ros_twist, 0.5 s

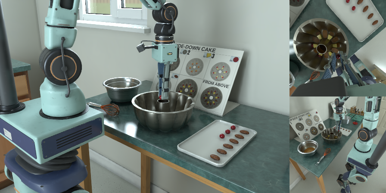R 360 -133 153, 0 -1 -100, -49 -87 1, 17. Base. Camera -386 -697 473, 71 62 -34, 66 -75 0

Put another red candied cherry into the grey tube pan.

twist: {linear: {x: -0.022, y: 0.110, z: -0.043}, angular: {x: 0.01, y: 0.00, z: 0.45}}
gripper: {position: 0.015}
cmd_vel: {linear: {x: 0.000, y: 0.000}, angular: {z: 0.000}}
